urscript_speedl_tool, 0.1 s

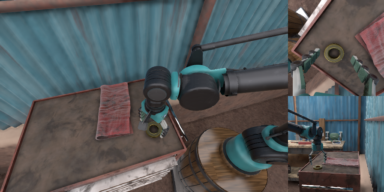R 34 491 231, -1 100 0, -74 0 68, 100. Camera 537, 0 78 63, 100 0 0

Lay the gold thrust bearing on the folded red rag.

speedl(in_tool([-0.003, -0.004, 0.003, 0.00, 0.00, 0.00]), a=5)
rq_move(36)
